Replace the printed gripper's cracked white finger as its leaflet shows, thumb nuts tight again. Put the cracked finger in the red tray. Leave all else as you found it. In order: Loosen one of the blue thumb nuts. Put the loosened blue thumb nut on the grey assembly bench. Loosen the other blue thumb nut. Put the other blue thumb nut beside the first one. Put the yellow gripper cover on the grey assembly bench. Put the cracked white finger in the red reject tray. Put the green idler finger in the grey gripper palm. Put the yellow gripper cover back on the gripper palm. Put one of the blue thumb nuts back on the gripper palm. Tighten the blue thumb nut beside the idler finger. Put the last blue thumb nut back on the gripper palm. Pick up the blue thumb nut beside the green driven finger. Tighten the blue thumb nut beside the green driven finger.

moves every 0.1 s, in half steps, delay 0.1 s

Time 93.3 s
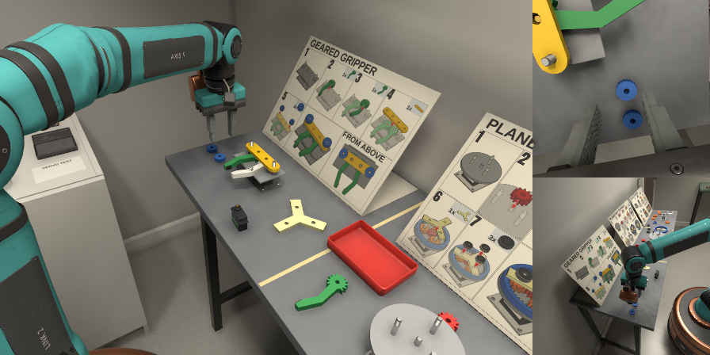C539 R479622446500600500416500446042

R614474425
R611508425
R598534433
R567550454
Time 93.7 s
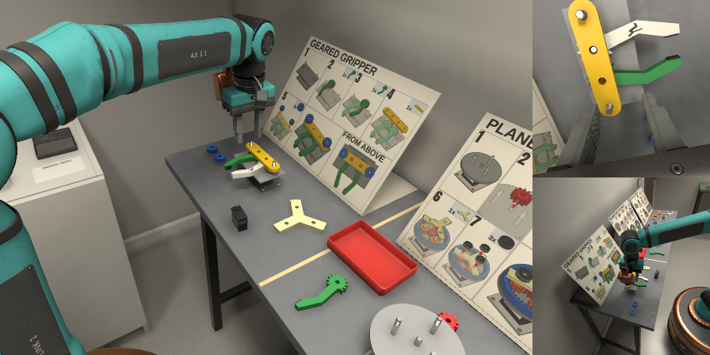C539 R498619434499600501416500446042

R537554474
R512540489
hold
R499506497
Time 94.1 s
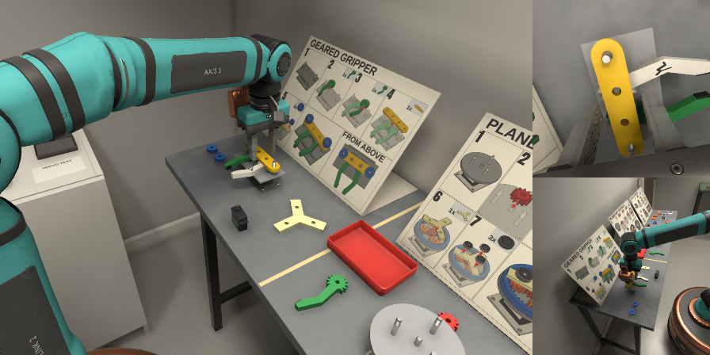C539 R503626431499600500416500446042

hold
hold
hold
R498498499500500500475
hold
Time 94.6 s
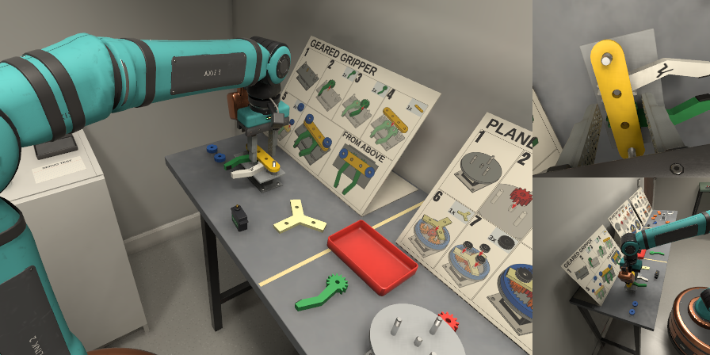C539 R503626431500600500416500446032

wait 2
R499496497
R499484497
R499470497
R499454497
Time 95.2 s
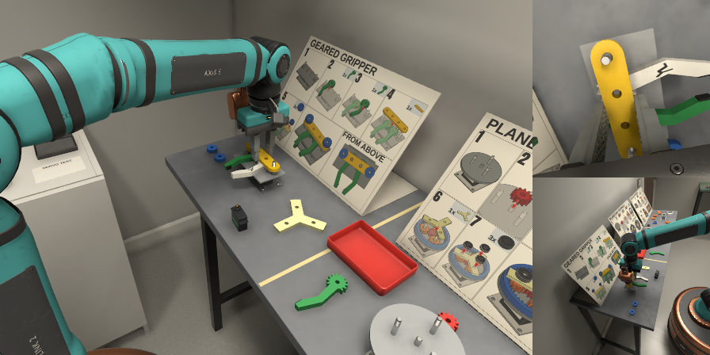C539 R502625431500600500416500446027

R493446500
R461448505
R423458511
R391472515
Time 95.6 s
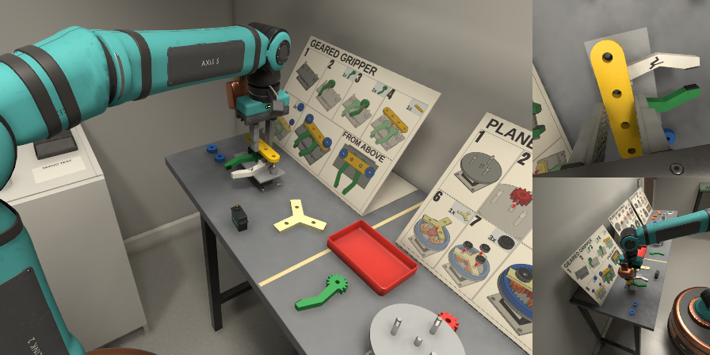C539 R500618431500600500416500446027

R375484517
R370492518
R368500520
R372516518
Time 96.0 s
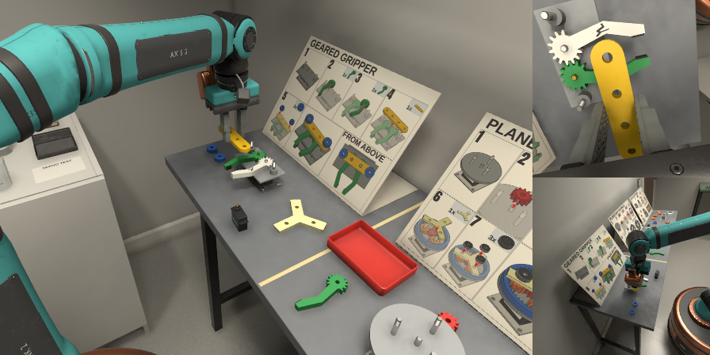C539 R483615434500600500416500446027

R382536517
R408570511
R438596506
R467610502
